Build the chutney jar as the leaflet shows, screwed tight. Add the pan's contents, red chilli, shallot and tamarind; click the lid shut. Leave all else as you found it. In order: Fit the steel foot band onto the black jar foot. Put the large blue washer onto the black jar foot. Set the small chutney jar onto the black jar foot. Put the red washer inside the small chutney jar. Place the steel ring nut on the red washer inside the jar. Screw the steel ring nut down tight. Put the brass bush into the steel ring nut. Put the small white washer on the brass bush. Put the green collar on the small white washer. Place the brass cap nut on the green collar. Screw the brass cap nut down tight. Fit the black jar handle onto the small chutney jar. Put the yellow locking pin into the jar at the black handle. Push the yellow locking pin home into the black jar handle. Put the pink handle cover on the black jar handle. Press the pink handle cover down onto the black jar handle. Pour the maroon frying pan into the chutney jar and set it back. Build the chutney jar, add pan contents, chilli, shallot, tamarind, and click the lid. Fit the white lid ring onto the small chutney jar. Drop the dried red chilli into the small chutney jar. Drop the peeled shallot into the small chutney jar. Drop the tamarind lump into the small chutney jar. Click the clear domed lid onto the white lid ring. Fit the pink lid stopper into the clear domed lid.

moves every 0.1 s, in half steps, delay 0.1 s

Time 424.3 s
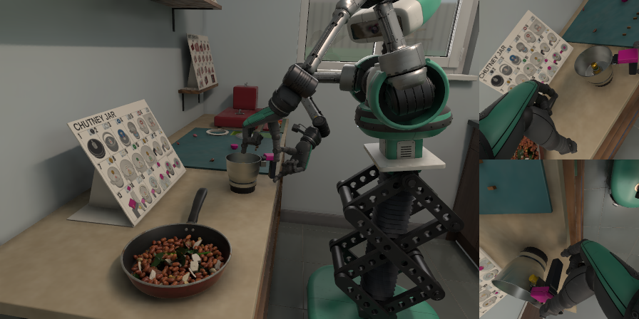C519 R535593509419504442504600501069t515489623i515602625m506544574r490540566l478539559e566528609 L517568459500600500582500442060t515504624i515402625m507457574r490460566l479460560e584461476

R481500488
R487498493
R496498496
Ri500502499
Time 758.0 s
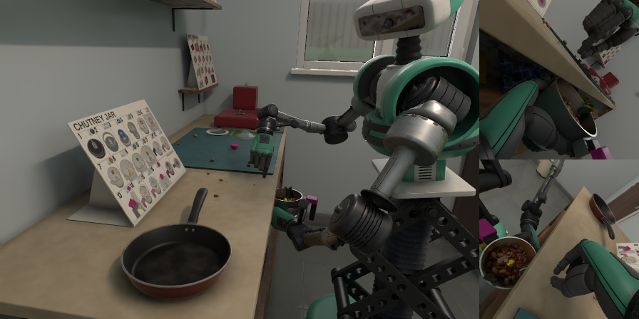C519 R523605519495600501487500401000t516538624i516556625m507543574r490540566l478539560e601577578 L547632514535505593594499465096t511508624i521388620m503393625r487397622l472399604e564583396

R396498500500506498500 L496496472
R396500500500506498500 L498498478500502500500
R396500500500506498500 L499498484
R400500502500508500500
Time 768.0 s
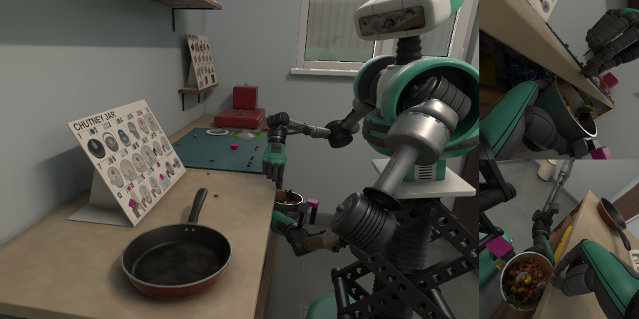C519 R537609507500600500486500401000t515538625i516556626m507543574r490540566l478539560e604580576 L546632509536505593593499464096t511508624i521388620m503393625r487397622l472399604e563580391

R467476515500508500500
R440482525500514500500t500501500
R417490535500516500500
R403496542500516500500
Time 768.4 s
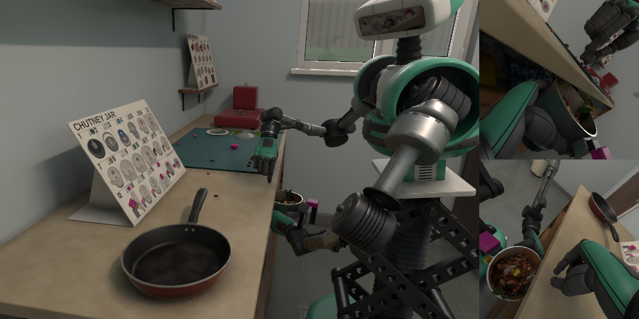C519 R527605511500600500479500402000t515537625i516556626m507543574r490540566l478539560e600579575 L546631509536505593593499464096t511508624i521388620m503393625r487397622l472399604e563580391

R399498544500514500500
R399498544500514502500
R399498544500516502500
R397498544500516502500
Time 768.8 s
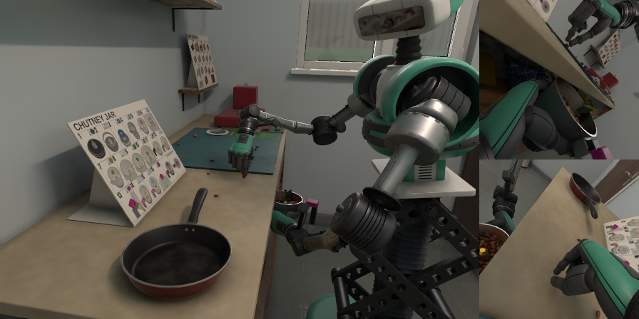C519 R506605520501600500469500405000t515538625i516556626m507543574r490540566l478539560e588576571 L546632509536505593593499464096t511508624i521388620m503393625r487397622l472399604e563580391

R397498544500514502500
R397498544500514504500
R401498542502514504500
R407498540502514502500
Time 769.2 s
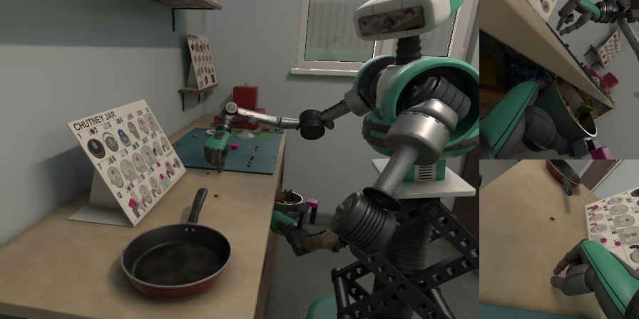C519 R484606530501600499459500409000t515538625i516556626m507543574r490540566l478539560e574569564 L546632509536505593593499464096t511508624i521388620m503393625r487397622l472399604e563580391

R432506530502510502500
R461514517502506504500
R485518507
R494516504500502502500
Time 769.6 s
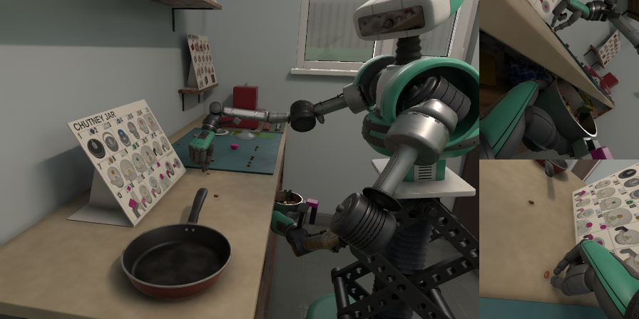C519 R472608535501600500454500411000t515538625i516556626m507543574r490540566l478539560e563559557 L546632509536504593593499464096t511508624i521388620m503393625r487397622l472399604e563580391

R500512502
hold
Rt500500499
hold
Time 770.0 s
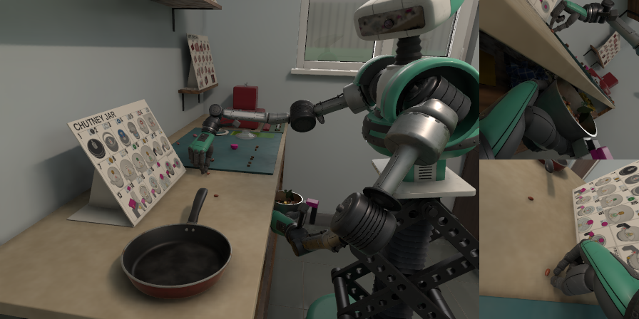C519 R472610535500600500453500412000t515538625i516556626m507543574r490540566l478539560e563560556 L546632509536505593593499464096t511508624i521388620m503393625r487397622l472399604e563580391

hold
hold
hold
hold
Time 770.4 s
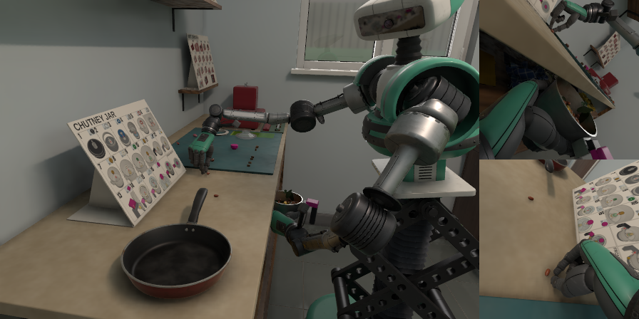C519 R472610535500600500453500412000t515538624i516556626m507543574r490540566l478539560e563560556 L546632509536505593593499464096t511508624i521388620m503393625r487397622l472399604e563580391

hold
hold
hold
hold
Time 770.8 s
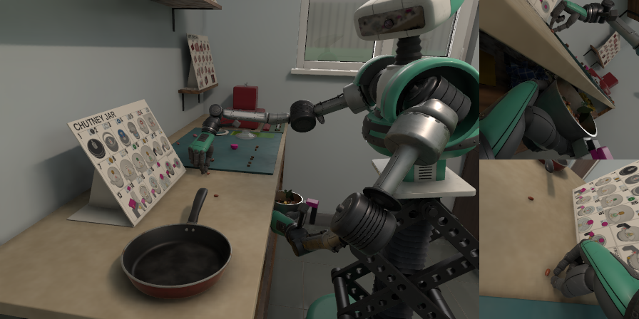C519 R472610535500600500453500412000t515538624i516556626m507543574r490540566l478539560e563560556 L546632509536505593593499464096t511508624i521388620m503393625r487397622l472399604e563580391

Ri500501500
hold
hold
hold
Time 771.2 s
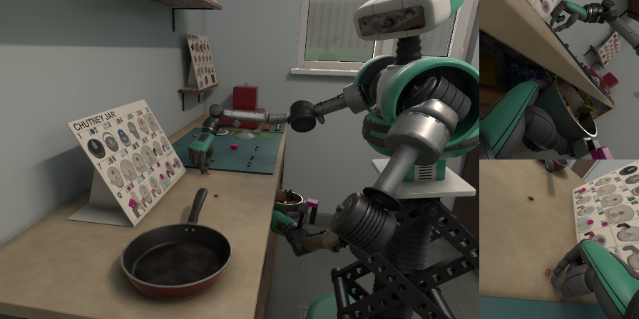C519 R472610535500600500453500412000t515538624i516556625m507543574r490540566l478539560e563560556 L546632509536505593593499464096t511508624i521388620m503393625r487397622l472399604e563580391

hold
hold
R500500498
hold
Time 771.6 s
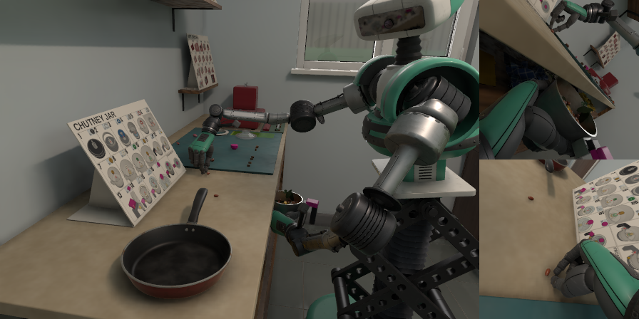C519 R472610535500600500453500412000t515538624i516556625m507543574r490540566l478539560e563560556 L546632509536505593593499464096t511508624i521388620m503393625r487397622l472399604e563580391

hold
hold
hold
hold
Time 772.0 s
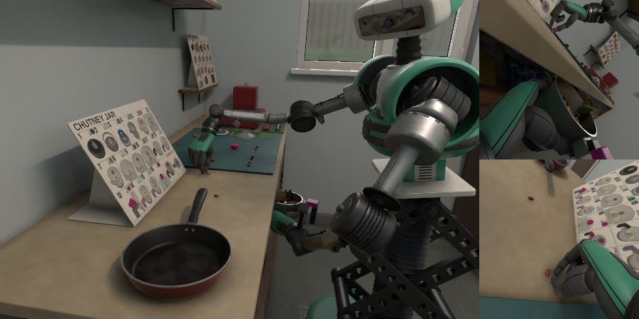C519 R472610535500600500453500412000t515538624i516556625m507543574r490540566l478539560e563560556 L546632509536505593593499464096t511508624i521388620m503393625r487397622l472399604e563580391

hold
hold
Ri499501501
hold
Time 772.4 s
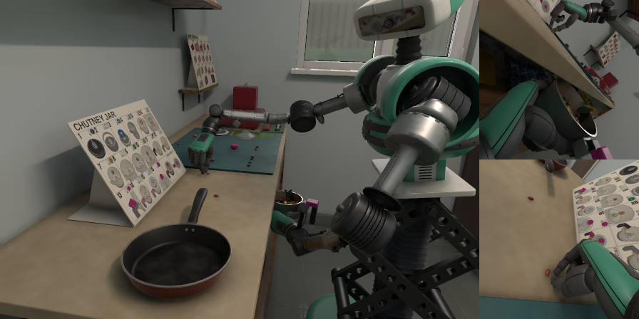C519 R472610535500600500453500412000t515538624i516555625m507543574r490540566l478539560e563560556 L546632509536505593593499464096t511508624i521388620m503393625r487397622l472399604e563580391

hold
Ri499502501
hold
Ri499503500
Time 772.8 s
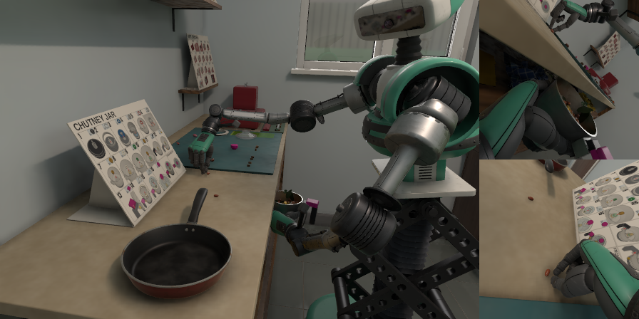C519 R472610535500600500453500412000t515538624i516554626m507543574r490540566l478539560e563560556 L546632509536505593593499464096t511508624i521388620m503393625r487397622l472399604e563580391

hold
hold
Ri499503500
hold
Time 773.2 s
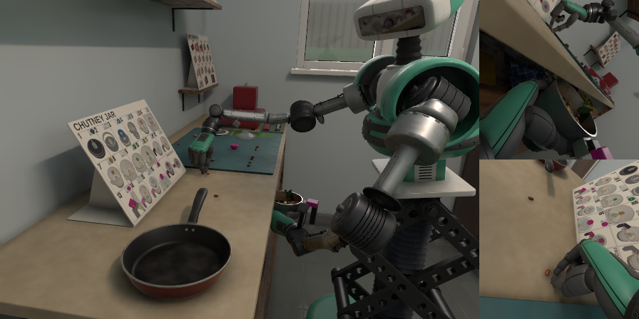C519 R472610535500600500453500412000t515538624i516555625m507543574r490540566l478539560e563560556 L546632509536505593593499464096t511508624i521388620m503393625r487397622l472399604e563580391

Ri499503501
hold
hold
hold
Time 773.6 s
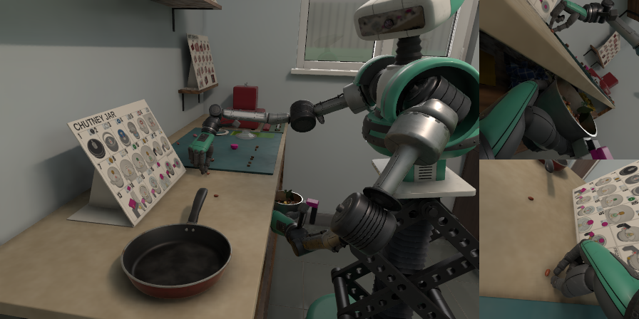C519 R472610535500600500453500412000t515538624i516556626m507543574r490540566l478539560e563560556 L546632509536505593593499464096t511508624i521388620m503393625r487397622l472399604e563580391

hold
hold
hold
hold
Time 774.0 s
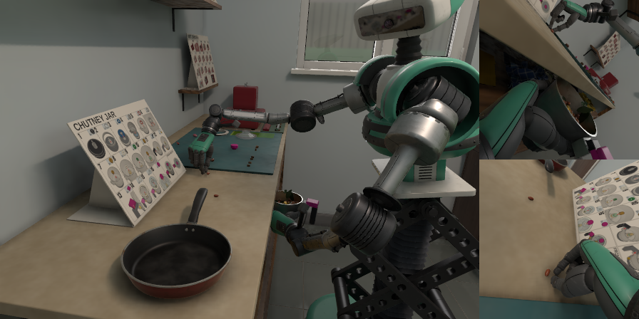C519 R472610535500600500453500412000t515538624i516556626m507543574r490540566l478539560e563560556 L546632509536505593593499464096t511508624i521388620m503393625r487397622l472399604e563580391

hold
hold
hold
hold
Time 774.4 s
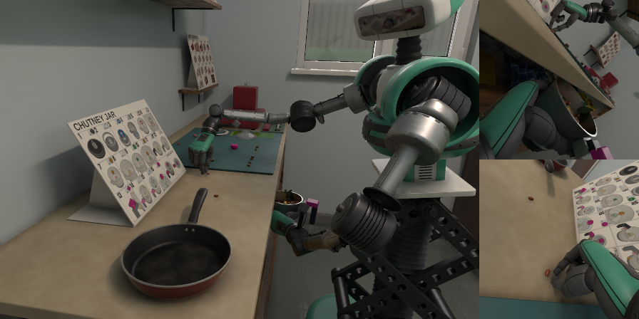C519 R472610535500600500453500412000t515538624i516556626m507543574r490540566l478539560e563560556 L546632509536505593593499464096t511508624i521388620m503393625r487397622l472399604e563580391

hold
hold
hold
hold
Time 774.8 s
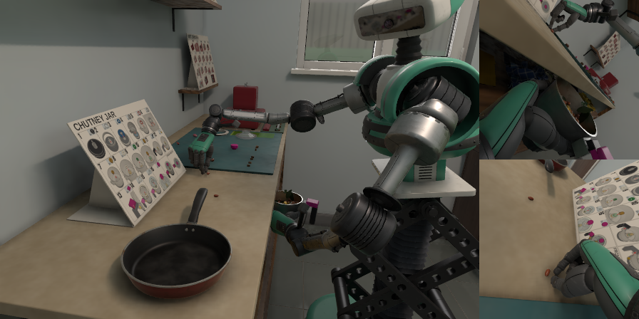C519 R472610535500600500453500412000t515538624i516556626m507543574r490540566l478539560e563560556 L546632509536505593593499464096t511508624i521388620m503393625r487397622l472399604e563580391

hold
hold
hold
hold
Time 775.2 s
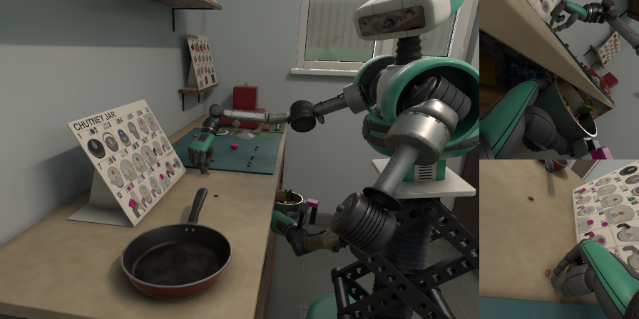C519 R472610535500600500453500412000t515538624i516556626m507543574r490540566l478539560e563560556 L546632509536505593593499464096t511508624i521388620m503393625r487397622l472399604e563580391

hold
hold
hold
hold
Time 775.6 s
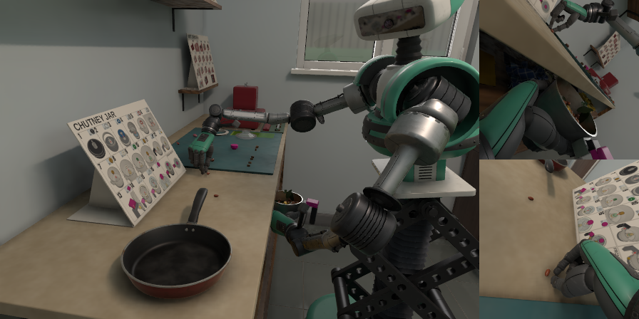C519 R472610535500600500453500412000t515538624i516556626m507543574r490540566l478539560e563560556 L546632509536505593593499464096t511508624i521388620m503393625r487397622l472399604e563580391

hold
hold
hold
Ri499502500
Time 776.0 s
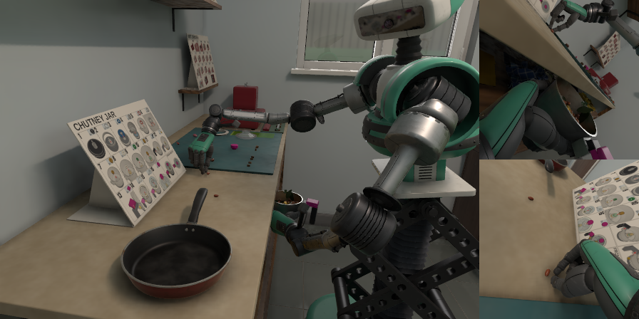C519 R472610535500600500453500412000t515538624i516556626m507543574r490540566l478539560e563560556 L546632509536505593593499464096t511508624i521388620m503393625r487397622l472399604e563580391

hold
Ri500502500
hold
hold
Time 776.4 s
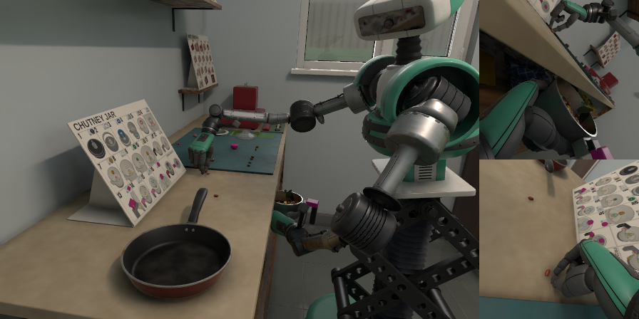C519 R472610535500600500453500412000t515538624i516556625m507543574r490540566l478539560e563560556 L546632509536505593593499464096t511508624i521388620m503393625r487397622l472399604e563580391

hold
Ri499501501
hold
hold
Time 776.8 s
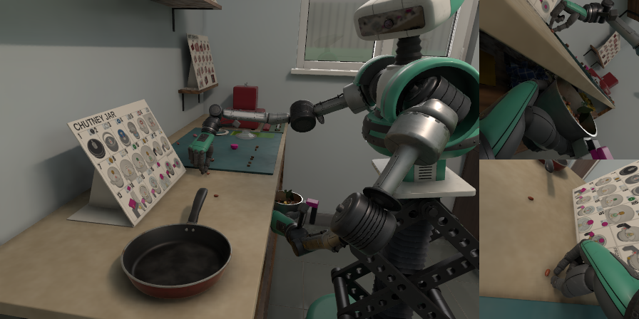C519 R472610535500600500453500412000t515538624i516556625m507543574r490540566l478539560e563560556 L546632509536505593593499464096t511508624i521388620m503393625r487397622l472399604e563580391

hold
hold
hold
hold
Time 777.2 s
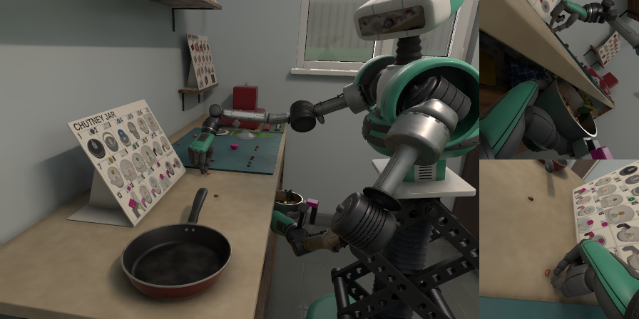C519 R472610535500600500453500412000t515538624i516556626m507543574r490540566l478539560e563560556 L546632509536505593593499464096t511508624i521388620m503393625r487397622l472399604e563580391

hold
hold
hold
hold
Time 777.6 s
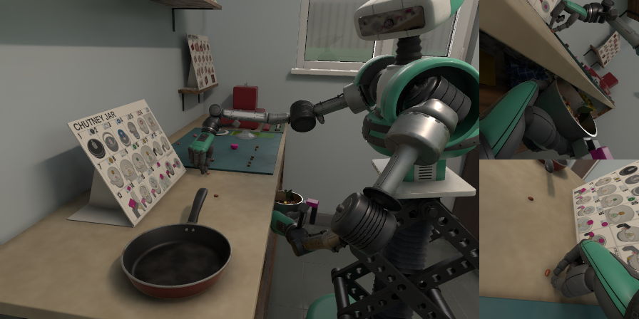C519 R472610535500600500453500412000t515538624i516556626m507543574r490540566l478539560e563560556 L546632509536505593593499464096t511508624i521388620m503393625r487397622l472399604e563580391

hold
hold
hold
hold
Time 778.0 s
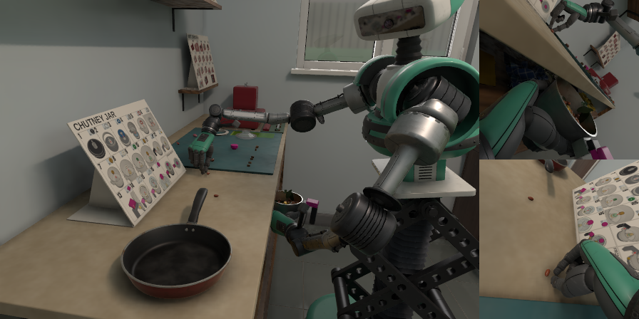C519 R472610535500600500453500412000t515538624i516556626m507543574r490540566l478539560e563560556 L546632509536505593593499464096t511508624i521388620m503393625r487397622l472399604e563580391

hold
hold
hold
hold
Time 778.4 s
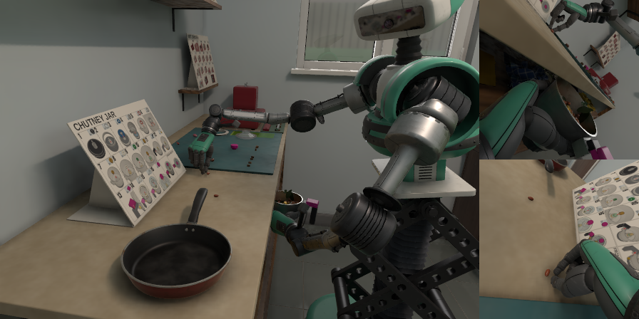C519 R472610535500600500453500412000t515538624i516556626m507543574r490540566l478539560e563560556 L546632509536505593593499464096t511508624i521388620m503393625r487397622l472399604e563580391

hold
hold
Ri500502500
hold
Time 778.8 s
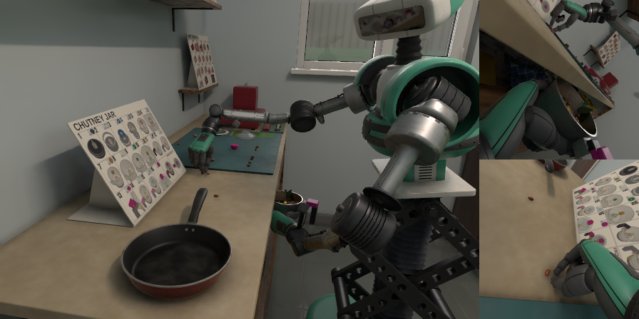C519 R472610535500600500453500412000t515538624i516556626m507543574r490540566l478539560e563560556 L546632509536505593593499464096t511508624i521388620m503393625r487397622l472399604e563580391

hold
hold
hold
hold
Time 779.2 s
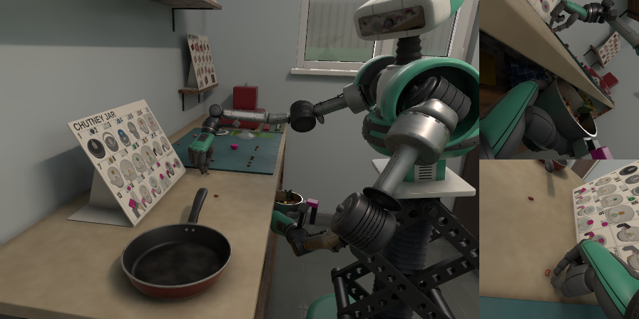C519 R472610535500600500453500412000t515538624i516556625m507543574r490540566l478539560e563560556 L546632509536505593593499464096t511508624i521388620m503393625r487397622l472399604e563580391

hold
hold
Ri499501501
hold
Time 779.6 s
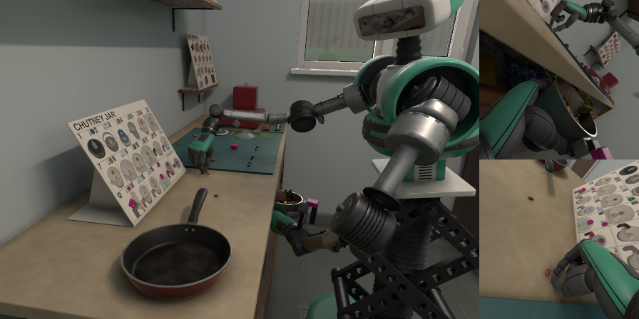C519 R472610535500600500453500412000t515538624i516556625m507543574r490540566l478539560e563560556 L546632509536505593593499464096t511508624i521388620m503393625r487397622l472399604e563580391

hold
hold
R510500495
R519500490500498500500
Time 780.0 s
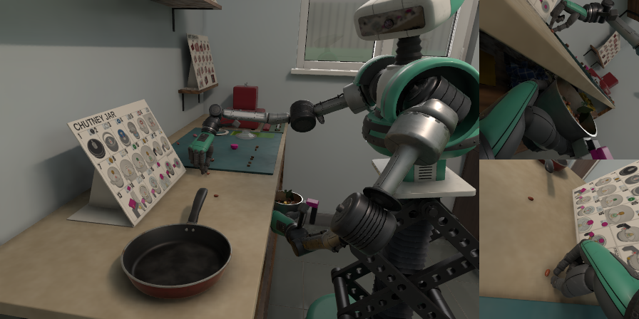C519 R472610535500600500453500412000t515538624i516556626m507543574r490540566l478539560e563560556 L546632509536505593593499464096t511508624i521388620m503393625r487397622l472399604e563580391

R531502485
R537502483500496500500i500501499
R541502481i500500499
R540502479
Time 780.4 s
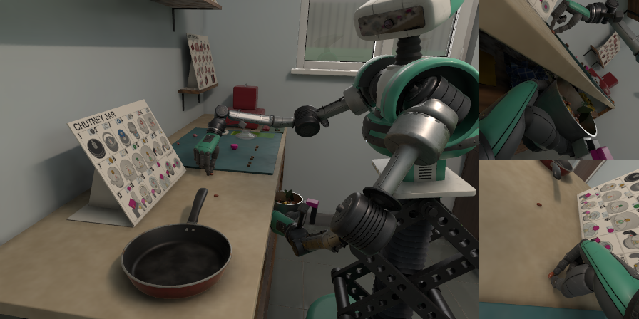C519 R478610532500600500455500411000t515538624i516556626m507543574r490540566l478539560e568565560 L546632509536505593593499464096t511508624i521388620m503393625r487397622l472399604e563580391

R540500479500498500500
R540500479
R539500481500498498500
R538500479500498498500
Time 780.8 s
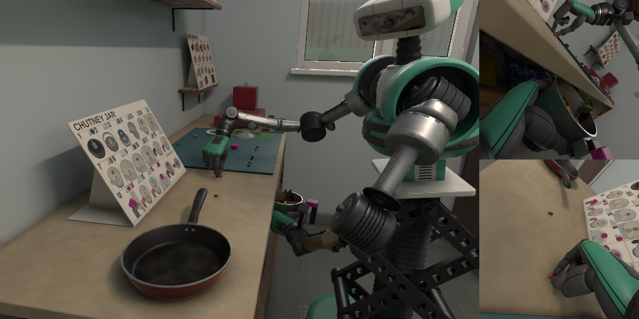C519 R486610528499600500456500410000t515538624i516556625m507543574r490540566l478539560e575571563 L546632509536505593593499464096t511508624i521388620m503393625r487397622l472399604e563580391

R538502479
R538502479500498500500
R539502481
R541502481500498498500i499501501
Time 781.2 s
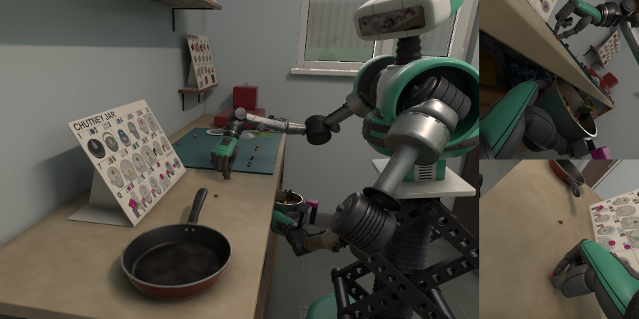C519 R494610523499600500457500410000t515538624i516556625m507543574r490540566l478539560e581575566 L546632509536505593593499464096t511508624i521388620m503393625r487397622l472399604e563580391

R541502481500496498500
R541502483
R541502485500496498500
R541504485500496498500
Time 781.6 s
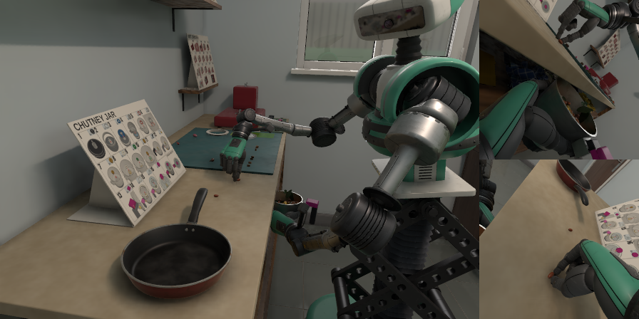C519 R502609520500600500459500409000t515538624i516556626m507543574r490540566l478539560e586577568 L546632509536504593593499464096t511508624i521388620m503393625r487397622l472399604e563580391

R541504485500494500500
R541504487500494500500
R543504486500494498500
R543504486502494498500
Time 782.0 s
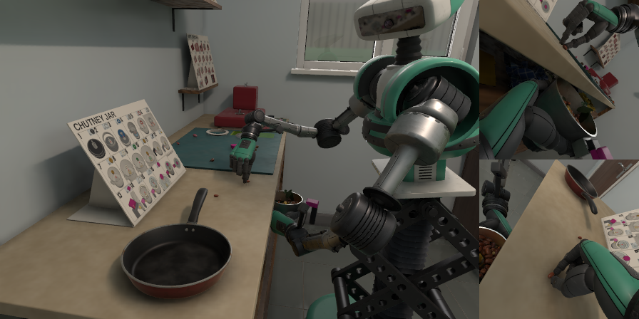C519 R511609517499600500462499407000t515538624i516556626m507543574r490540566l478539560e592579570 L546632509536504593593499464096t511508624i521388620m503393625r487397622l472399604e563580391

R543504484i499500500
R541504487500496498500i499500500
R541504487500494498500i499500500
R543504486500494498500i500501500
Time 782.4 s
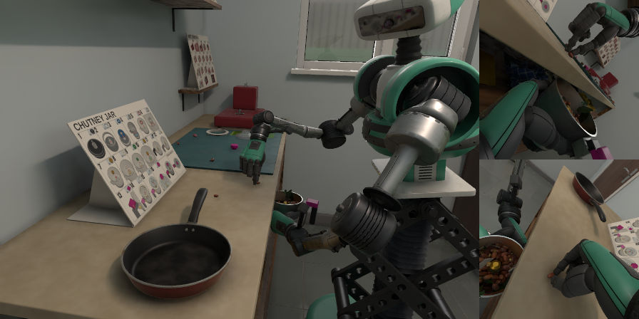C519 R519609514500600500465500406000t515538624i516556626m507543574r490540566l478539560e597580572 L546632509536504593593499464096t511508624i521388620m503393625r487397622l472399604e563580391

R543504486500494500500i500501500
R543504486500494500500
R543504484502494498500
R541504485502494498500
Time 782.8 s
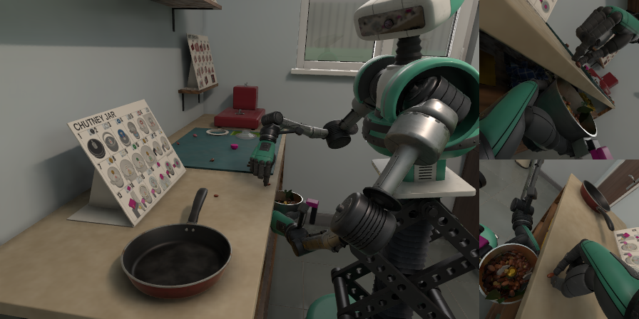C519 R528609511499600500469500405000t515538624i516555625m507543574r490540566l478539560e602581574 L546632509536505593593499464096t511508624i521388620m503393625r487397622l472399604e563580391

R537504487
R533504489500496498500
R525504492
R516504495500498500500i499502501
